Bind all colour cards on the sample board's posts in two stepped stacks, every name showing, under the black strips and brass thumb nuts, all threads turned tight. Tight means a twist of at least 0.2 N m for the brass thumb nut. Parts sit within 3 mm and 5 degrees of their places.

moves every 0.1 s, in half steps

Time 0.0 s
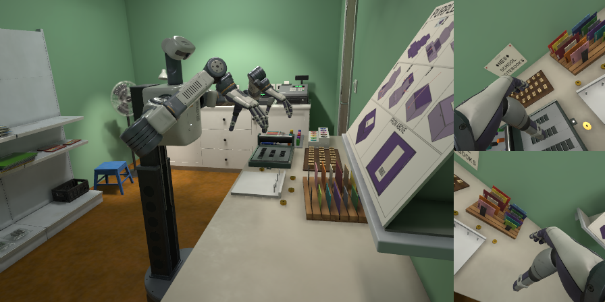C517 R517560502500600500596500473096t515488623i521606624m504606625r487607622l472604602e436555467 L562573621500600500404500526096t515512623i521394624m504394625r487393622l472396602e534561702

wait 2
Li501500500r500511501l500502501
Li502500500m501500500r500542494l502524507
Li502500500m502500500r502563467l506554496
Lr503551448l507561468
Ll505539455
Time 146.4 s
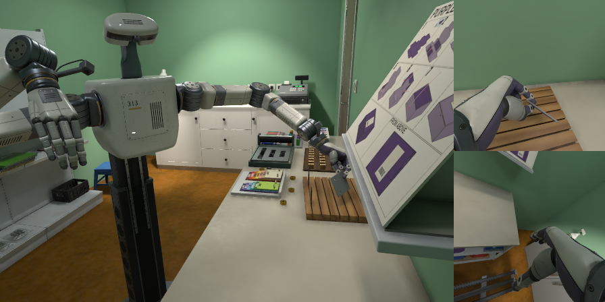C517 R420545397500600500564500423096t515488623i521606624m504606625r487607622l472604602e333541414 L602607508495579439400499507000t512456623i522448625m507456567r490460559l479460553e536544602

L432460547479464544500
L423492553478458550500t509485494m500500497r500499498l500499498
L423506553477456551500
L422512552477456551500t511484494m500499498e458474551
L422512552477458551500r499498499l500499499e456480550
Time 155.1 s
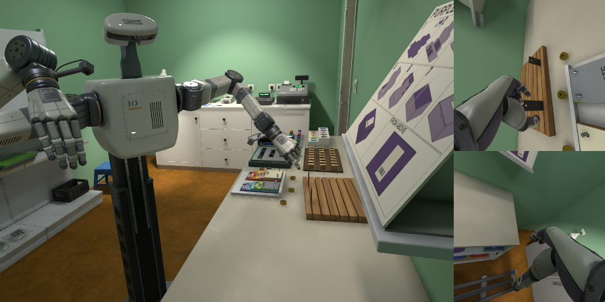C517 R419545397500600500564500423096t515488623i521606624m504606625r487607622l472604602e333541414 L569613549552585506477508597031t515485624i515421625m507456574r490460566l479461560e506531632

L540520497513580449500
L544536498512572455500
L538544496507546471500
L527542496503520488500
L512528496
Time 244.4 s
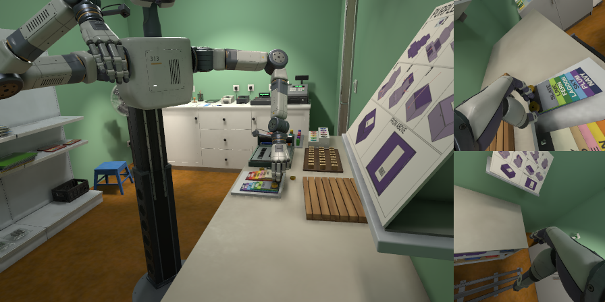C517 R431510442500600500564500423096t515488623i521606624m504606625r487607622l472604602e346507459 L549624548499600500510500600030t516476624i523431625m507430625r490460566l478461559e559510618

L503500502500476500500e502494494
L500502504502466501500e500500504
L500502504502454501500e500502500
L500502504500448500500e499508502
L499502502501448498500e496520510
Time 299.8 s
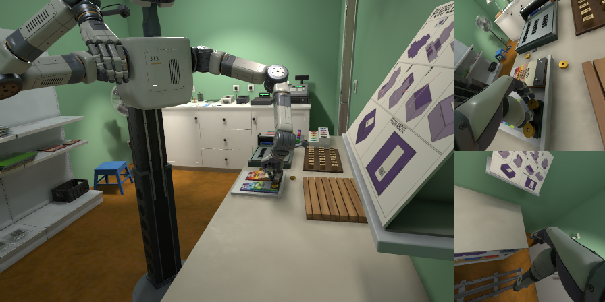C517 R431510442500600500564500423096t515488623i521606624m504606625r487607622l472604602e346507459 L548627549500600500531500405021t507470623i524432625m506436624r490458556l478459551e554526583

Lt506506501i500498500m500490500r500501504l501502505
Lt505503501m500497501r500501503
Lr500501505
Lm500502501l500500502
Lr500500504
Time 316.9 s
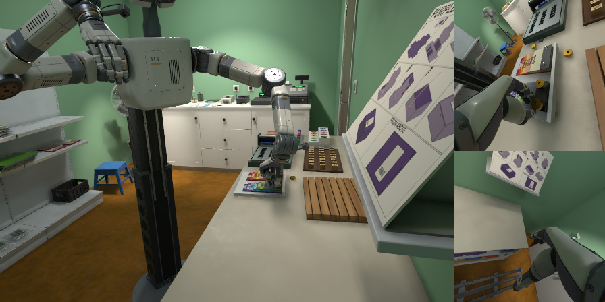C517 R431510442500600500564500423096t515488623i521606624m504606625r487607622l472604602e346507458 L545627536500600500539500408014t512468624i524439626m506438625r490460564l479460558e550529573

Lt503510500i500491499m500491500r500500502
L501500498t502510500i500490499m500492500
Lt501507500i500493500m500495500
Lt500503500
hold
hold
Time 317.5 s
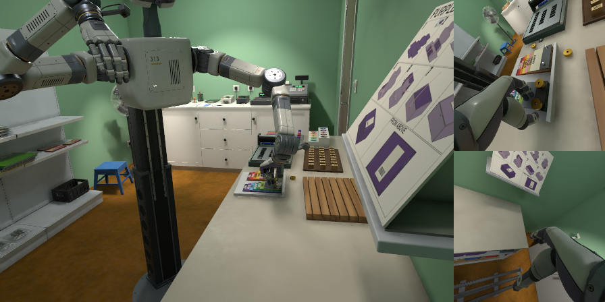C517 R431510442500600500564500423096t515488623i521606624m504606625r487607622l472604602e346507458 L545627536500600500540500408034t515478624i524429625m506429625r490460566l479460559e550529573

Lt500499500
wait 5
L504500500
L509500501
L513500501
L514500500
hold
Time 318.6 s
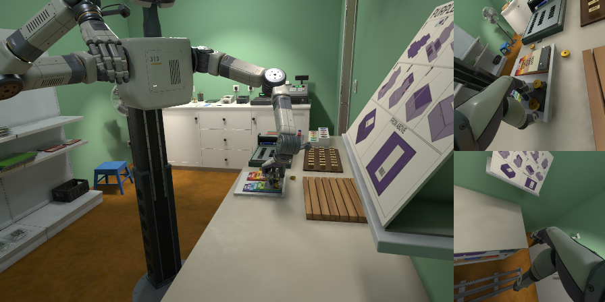C517 R431510442500600500564500423096t515488623i521606624m504606625r487607622l472604602e346507458 L548627536500600500540500408034t515478624i524429625m506429625r490460566l479460559e550529573

L503500499
hold
hold
L500498500500458500500t500498500
L500494500500416500500t501491498i499504499m500504499r500500498l500500499
L503496502500394500500t500496500i499502500m500502500r500500499l500501500
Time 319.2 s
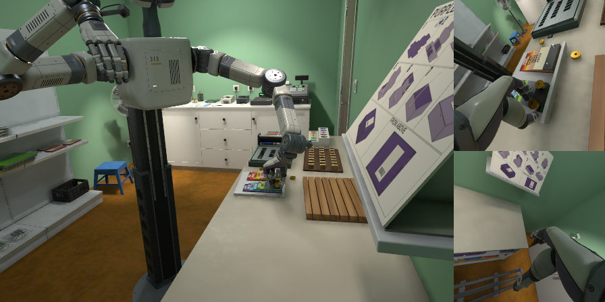C517 R431510441500600500564500423096t515488623i521606624m504606625r487607622l472604602e346507458 L548627536500600500563500423031t515475624i524429625m506429625r490460566l479460559e551530577

L503500499500394500500t501490498i499505499m500505499r500500498l500500499e515502557
L502504501500394500500t500500501i500500501m500501500r500500501l500500501
L500504500500398500500t500504501m500499501
L498504503500434500500t501506501
L499500502499472502500t501505501
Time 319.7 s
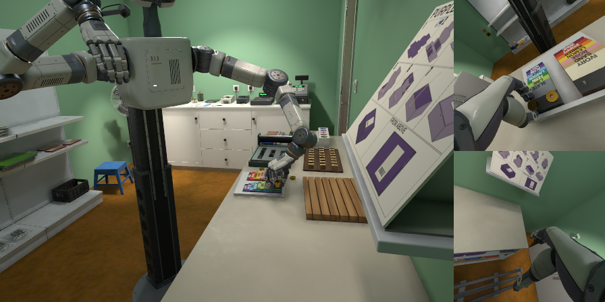C517 R431510442500600500564500423096t515488623i521606624m504606625r487607622l472604602e346507459 L548627536500600501600500495029t515475624i523431626m506431625r490460566l478461559e554531592

Lt500502500
Lt500500499
Lt500499500
Lt500494500i500506500m500505500
Lt500490500
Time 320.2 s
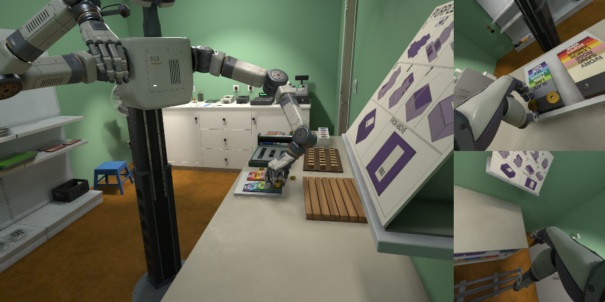C517 R431510441500600500564500423096t515488623i521606624m504606625r487607622l472604602e346507459 L548627536499600501600501497028t515475625i523432626m506432626r490460566l478461559e554531592

Lt500495500i500506500m500506500
Lt500501500i500505500m500506500
Lt501490497i500506498m500504498r500500499l500500499
Lt502480493i499509496m500507496r500500497l501500497
Lt503472490i498512495m499508495
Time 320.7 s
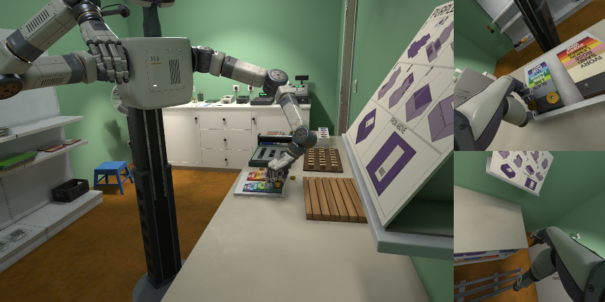C517 R431510442500600500564500423096t515488623i521606624m504606625r487607622l472604602e346507459 L548627536500600501600500497018t515472624i524438625m506439624r490460565l479461558e554531592

Lt503474491r500500497
Li498513496m500508497r500500497l501500498
Ll500500498
L497500501500522500500r500500497l500500498
L497500501498558499500r500500497l500500498
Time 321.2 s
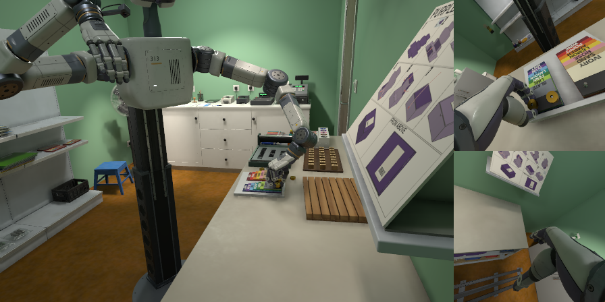C517 R431510442500600500564500423096t515488623i521606624m504606625r487607622l472604602e346507459 L548627536500600500600500493016t516470624i525438625m506440624r490460561l479461555e554531591

L497500501500568500500
L499500502503542499500t499475491i497513495m500506497r500499498l500499498
hold
Lt494476491m500504498r499499498l500499498
hold
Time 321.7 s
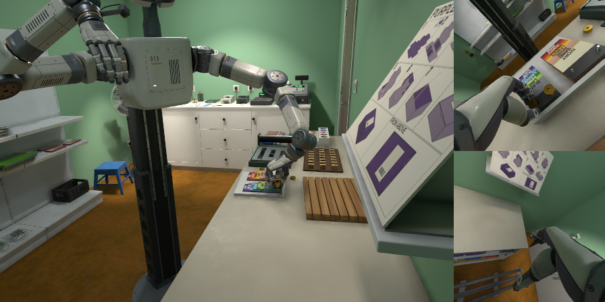C517 R431510441500600500564500423096t515488623i521606624m504606625r487607622l472604602e346507459 L548627535500600501593500464016t520470624i524437625m506441624r490459557l479460552e553531584

hold
Lt495475491i498515495r500498499l500499499
L500500504500506500500
L500500504500528500500
L500500504500548500500t502478492
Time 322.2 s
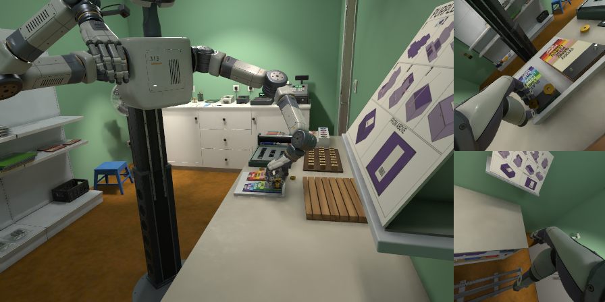C517 R431510441500600500564500423096t515488623i521606624m504606625r487607622l472604602e346507459 L548627535500600500590500457014t513468624i524437625m506442624r490457556l478458551e552531583

L501500506500540500500
Lt501480493m500502499
L503500507501506498500
Lm500501500
Lt499480493
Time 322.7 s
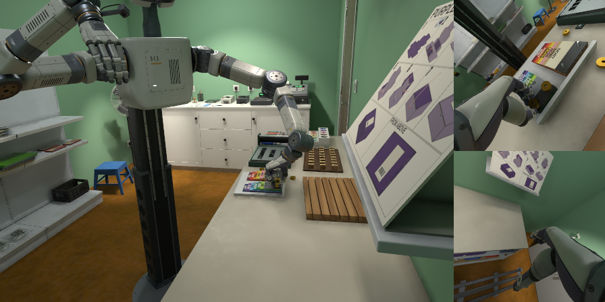C517 R431510441500600500564500423096t515488623i521606624m504606625r487607622l472604602e346507459 L548627535500600500582500442014t515469624i524436626m506443623r490457556l478458551e551531580

L503500507m501500500
Lt499481493
L503500507500514500500
L503500507500536500500
L503500507501542498500t498482494i498515495m500499500
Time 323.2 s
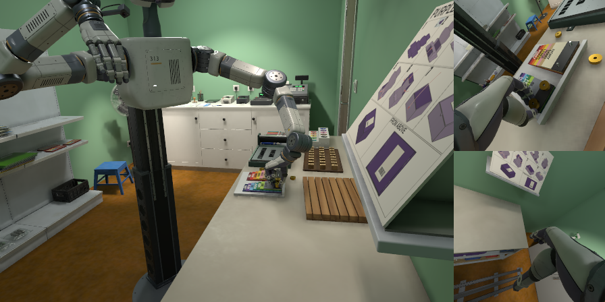C517 R431510442500600500564500423096t515488623i521606624m504606625r487607622l472604602e346507459 L548627535500600500573500431015t516469624i524436626m507442624r490457556l478458551e551531579

L504500505501526498500t499480493m500501500
L504500505
Lt498478492i497516494
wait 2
Lt498489497i500508498
Lt500501500i501500500m500501500
Lt500502500i501498500m500498500
Lt500504500i500496500m500495500
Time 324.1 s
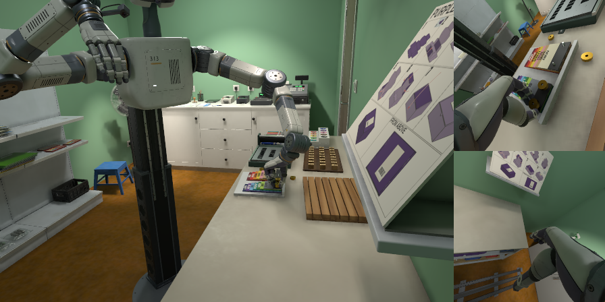C517 R431510441500600500564500423096t515488623i521606624m504606625r487607622l472604602e346507459 L548627536500600500568500427019t517472624i523434626m506442624r490457556l478458551e551531577

Lt499509500i500490500m500486501r500501502l500501501
Lt498511500m500483501r500503503l501502505
Lt499506500i500495500m500488501r500502506l500501504
Lt499502500m500496500r500501504l501502504
Li500501500m500501500r500500503l501501504
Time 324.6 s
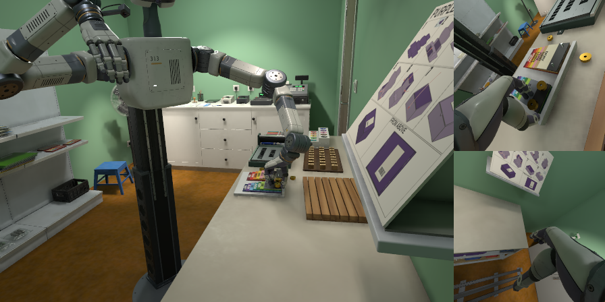C517 R431510442500600500564500423096t515488623i521606624m504606625r487607622l472604602e346507459 L548627536500600500568500426042t516481624i523425626m507424625r490460561l478460555e551531577

Lr500500502l501501504
L500492500r500500502
L502480501r500500502
L506470509500476500500r500500502l500500501
L513470520500432500500r500500502
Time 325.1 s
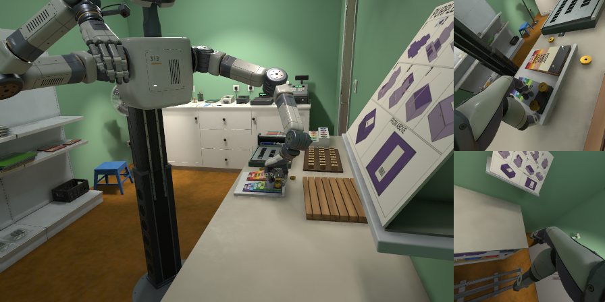C517 R431510441500600500564500423096t515488623i521606624m504606625r487607622l472604602e346507459 L548624536501600500571500430040t515481624i523426626m506426625r490460564l479461559e552529579

L524476537500396500500e530482598
L533486552499384502500e527480622
L542490565499382502500
L545496571499382502500
L545498574500380500500
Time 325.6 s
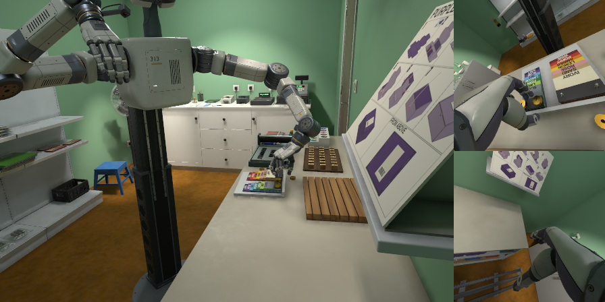C517 R432510442500600500564500423096t515488623i521606624m504606625r487607622l472604602e346507459 L557620550500600501598500519040t515481624i523426626m506426625r490460566l479461559e557524609

L545500574500380500500
L545500574498382499500
L547500575498384499500
L543508570498382499500
L534524558500384500500
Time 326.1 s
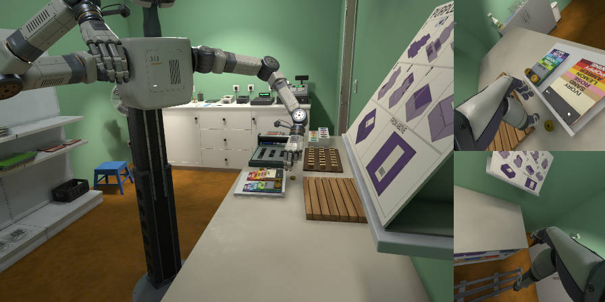C517 R431510442500600500564500423096t515488623i521606624m504606625r487607622l472604602e346507459 L568620568500600500533500594040t515481624i523426626m506426625r490460566l479461559e551516640

L527536546500408500500
L520538532498452499500
L513536520
L506534509
L502526501
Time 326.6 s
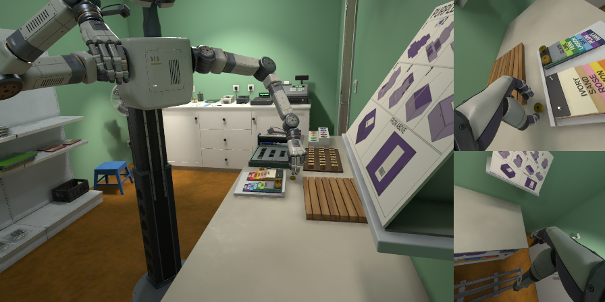C517 R431510442500600500564500423096t515488623i521606624m504606625r487607622l472604602e346507459 L573629576499600499492500600040t515481624i523426626m506426625r490460566l479461559e548518645

hold
hold
hold
hold
hold
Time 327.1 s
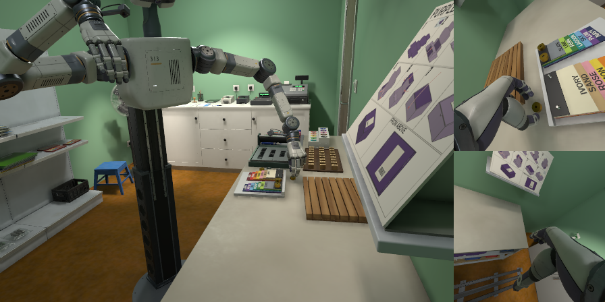C517 R431510442500600500564500423096t515488623i521606624m504606625r487607622l472604602e346507458 L573631576500600499492500600040t515481624i523426626m506426625r490460566l479461559e548519644

L500520500t500488500i500513500m500512500
L500536500
L499534502502498501500t500489500i500508499m500511500
L500520500t500496500i500504499m500504500
L500510500t500497499i500504499m500501499
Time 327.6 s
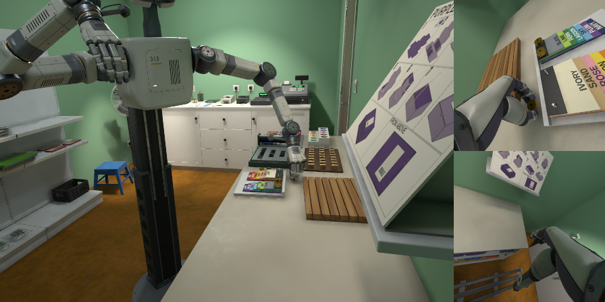C517 R431510442500600500564500423096t515488623i521606624m504606625r487607622l472604602e346507458 L573637576499600500491500600020t515472625i524437625m507437626r490460566l479461559e548524642

Lt500492497i499506499m500504498r500500498l500499498
Lt501486496i499508498m499506497r500500497l501500497
Lt501486496l501499497
Lt501486496i499508498m499507498r500500497l501499497
Lr500500497
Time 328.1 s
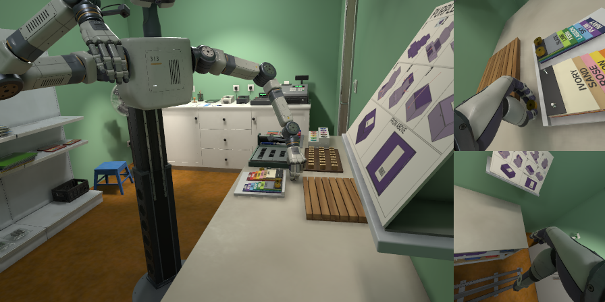C517 R431510442500600500564500423096t515488623i521606624m504606625r487607622l472604602e346507458 L573637576499600500491500600017t515470624i524439626m506437625r490460562l479460556e548524642

Ll500500498
L502500501m500507497r500500497l500500498
L502492501
L502482501500494500500r500499497l500499498
L501474498500458500500
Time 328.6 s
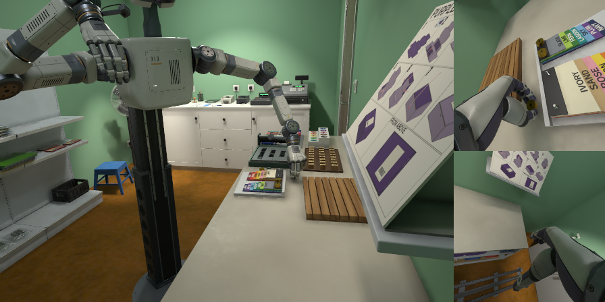C517 R431510442500600500564500423096t515488623i521606624m504606625r487607622l472604602e346507458 L573635576500600500487500599017t515471624i524439626m506438625r490459558l479459553e548523643

L498472499500416500500
L493466496498390499500r499499499l500499499
L489462498500388500500
L488460497502388501500
L487460494503388499500r500498499l500500499
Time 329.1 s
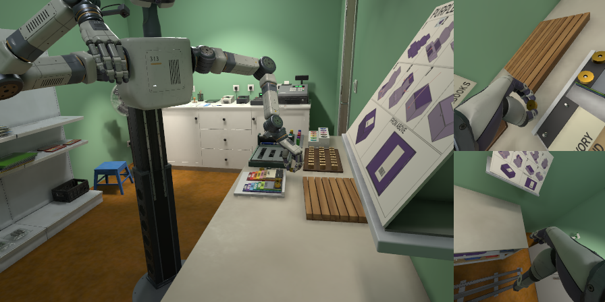C517 R431510442500600500564500423096t515488623i521606624m504606625r487607622l472604602e346507458 L571625575499600499412500547017t515471624i524439626m506438625r490458557l478458551e548517645

L480466490503388499500
L474474486500388500500
L462486478500388500500
L455494474502388501500
L455500471502386501500
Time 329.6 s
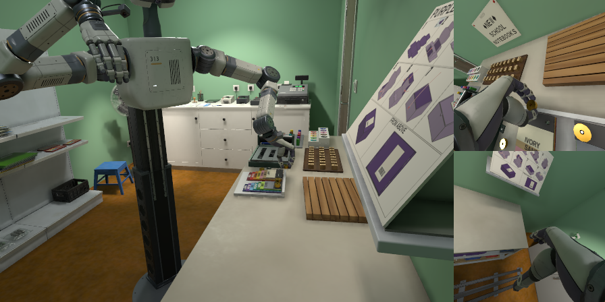C517 R431510442500600500564500423096t515488623i521606624m504606625r487607622l472604602e346507458 L562620571500600499412499453017t515471624i524439626m506438625r490457556l478458551e551529632

L460502474503386499500
L468504480502386501500e493554426
L476506485502394501500e491542444
L483508486500430500500e492528464
L483510489
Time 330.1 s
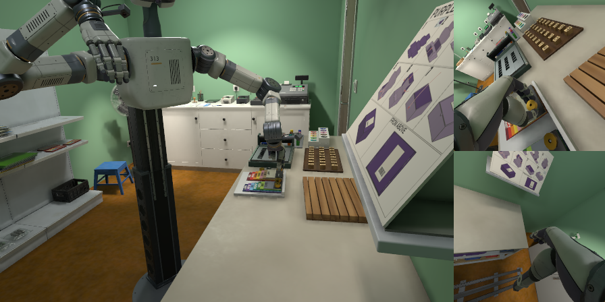C517 R431510442500600500564500423096t515488623i521606624m504606625r487607622l472604602e346507459 L555622566501600500473500404017t515471624i524439626m506438625r490457556l478458551e550541616

L490508494500496500500
L497510498
L500508500
L500506500
hold
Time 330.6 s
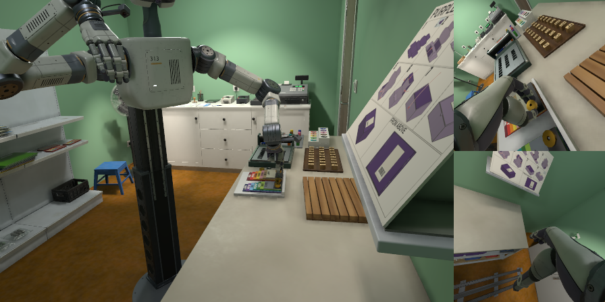C517 R431510442500600500564500423096t515488623i521606624m504606625r487607622l472604602e346507459 L555623566501600500473500404017t515471624i524439626m506438625r490457556l478458551e549543615

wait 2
L502504501
L502508501
L502508501
L500508500
L500508500
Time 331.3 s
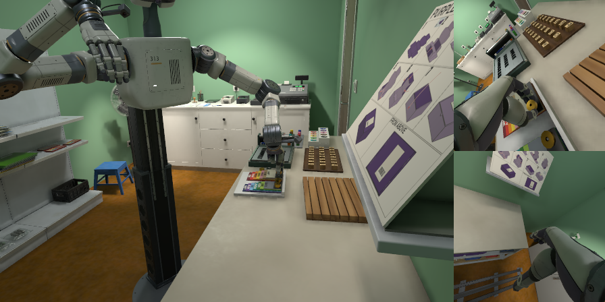C517 R431510442500600500564500423096t515488623i521606624m504606625r487607622l472604602e346507459 L555625566501600500473500404017t515471624i524439626m506438625r490457556l478458551e549543615

L500508500
hold
hold
hold
hold
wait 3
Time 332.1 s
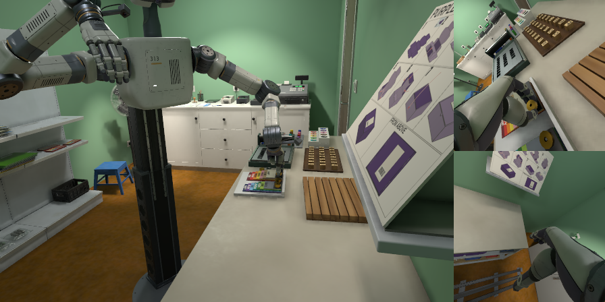C517 R431510442500600500564500423096t515488623i521606624m504606625r487607622l472604602e346507459 L555626566501600500473500404018t515471624i524439626m506438625r490457556l478458551e549544614

L500500500500508500500
L500500500500548500500m500506498
L499500502500592500500
L499500502500618500500e512462544
L502500501500622500500t500487497m500505498
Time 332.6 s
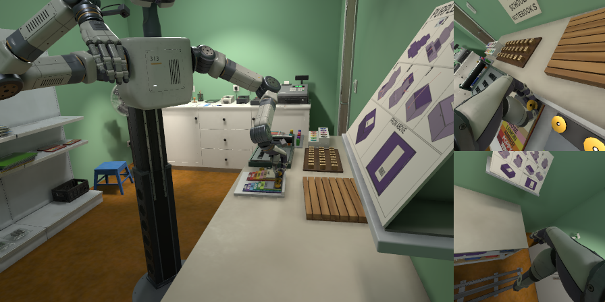C517 R431510441500600500564500423096t515488623i521606624m504606625r487607622l472604602e346507459 L555626566501600500428500431018t516471624i524439626m506438625r490457556l478458551e550540619

L502500501499624502500
L502500501499626502500e505440570
L500500500500624500500t500488497
L500500500498624499500i499506498m500504498
L500502500498626499500t500489497i499505498
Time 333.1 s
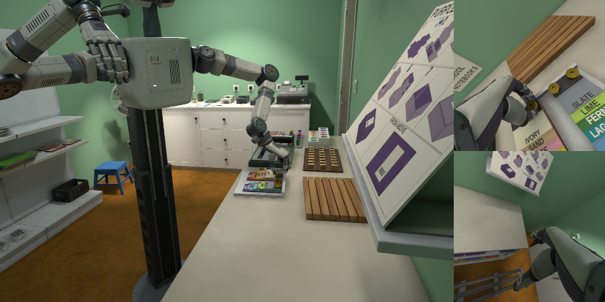C517 R431510442500600500564500423096t515488623i521606624m504606625r487607622l472604602e346507459 L555626566500600500410500543018t515471625i524439626m506438625r490457556l478458551e550526636

L502502501499626502500t500490497
L502502501499624502500
L502502501499622502500t501487496i498507498
L502502501499604502500t501485496m500505498
L502500497497582501500m500506498
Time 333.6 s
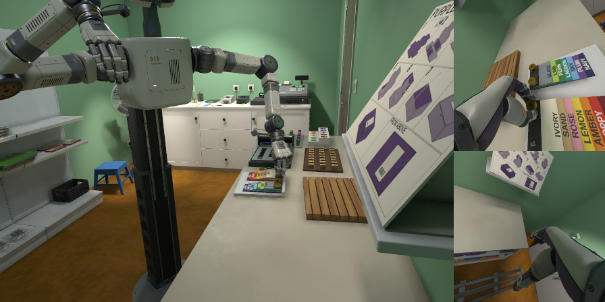C517 R431510442500600500564500423096t515488623i521606624m504606625r487607622l472604602e346507459 L554627566500600500487500599018t515471624i523439625m506438625r490457556l478458551e550515642

L504500498497570501500i499508498e528472445
L504500498500576500500e523480449
L502500497500596500500e518502450
L502500497502614501500e513526449
L504502498502622501500e512538441
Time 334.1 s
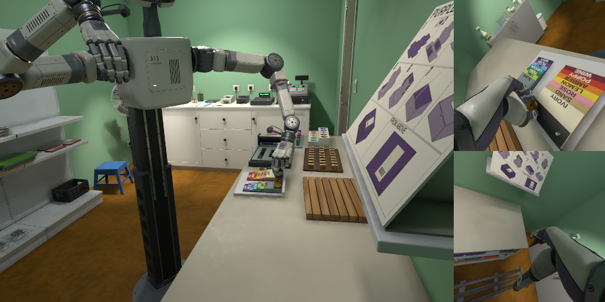C517 R431510442500600500564500423096t515488623i521606624m504606625r487607622l472604602e346507459 L554627566500600499565500576018t516471624i523439626m506438625r490457556l478458551e555513630

L504502498503624499500t499486496m500504498
L502502497501624498500
L502502497502624501500
L500502496502624501500
L500502496502624501500e501514413
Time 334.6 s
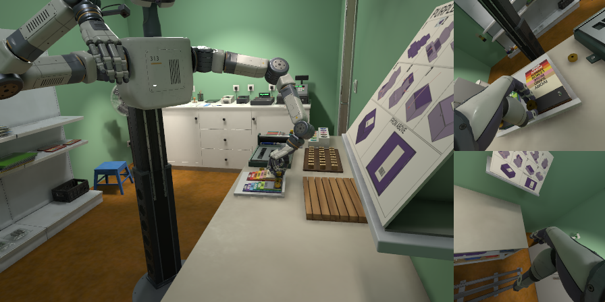C517 R431510442500600500564500423096t515488623i521606624m504606625r487607622l472604602e346507459 L555627566500600500598500478018t515471624i523439626m507438625r490457556l478458551e558519609

L500502496501624498500
L499502497501626498500t500485496e496510440
L498502496501626498500
L498502496502624501500e495510471
L499502497502626501500e497510486
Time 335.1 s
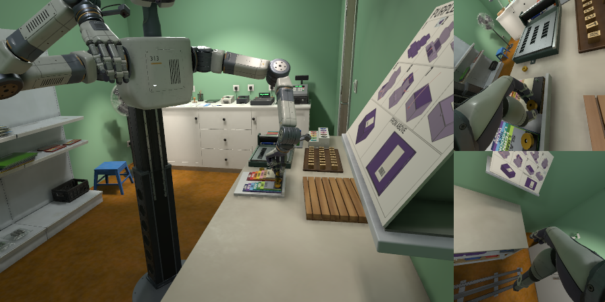C517 R431510442500600500564500423096t515488623i521606624m504606625r487607622l472604602e346507459 L555627566500600500525500403018t515471624i524439626m507438625r490457556l478458551e558520596

L498502496500608500500e497512501
L497502498498562499500
L497502498500522500500
hold
hold
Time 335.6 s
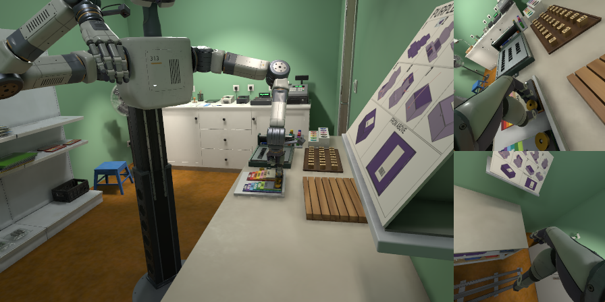C517 R431510442500600500564500423096t515488623i521606624m504606625r487607622l472604602e346507459 L555627566500600500486500401018t515470624i524439626m507437625r490457556l478458551e558521596

L497500498498452499500t500489497i499507498
L498496499498404499500t500495499i499503499m500502499
L498494499500378500500t500501500i500499500m500499500
L498492496500378500500t500503500i500497500m500498500
L498492496500380500500t501504500i500495500m500496500
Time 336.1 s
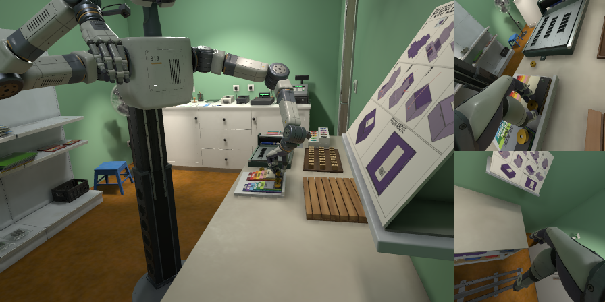C517 R432510442500600500564500423096t515488623i521606624m504606625r487607622l472604602e346507459 L555626566501600501565500424023t515473624i524435626m507435625r490457556l478458551e557524601

L499494497499378502500t501505500i499492499m500495500r500502504l500501503e500500555
L500498500497380501500t500503500m500496500r500501503
L503498502498380499500t500501500i500497500r500502507l501502506
L502500504500382500500r500500504l501500504
L502500501500380500500r500500504l500500503
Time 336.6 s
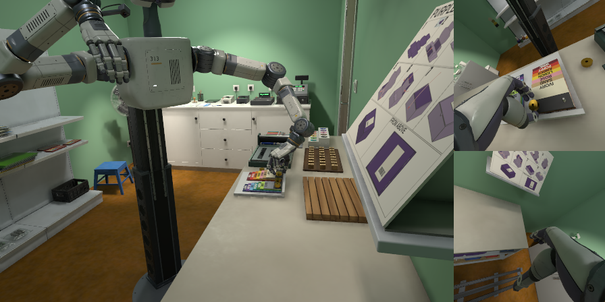C517 R431510442500600500564500423096t515488623i521606624m504606625r487607622l472604602e346507459 L555625565500600501598500520031t515476624i524430626m507430625r490459562l478460557e556524619

L500500500498378499500i500501500r500500502l500500502
L499500502498378499500r500500502
L501500503498378499500
L499500502498386499500r500501501l501500501
L499500502498414499500r500501501
